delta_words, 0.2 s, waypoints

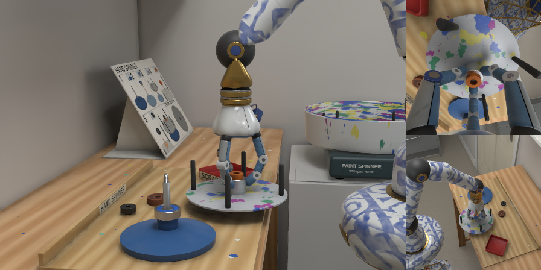R 61 283 943, 0 100 -1, 46 -1 -89, 30, tips 0 -23 145, 20 11 145, -21 12 145. Camera 351, 0 20 98, 100 2 0

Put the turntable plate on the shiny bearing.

R left 9 up 49 near 13 tipaway 0 close 15t500524487i470483480m530483480
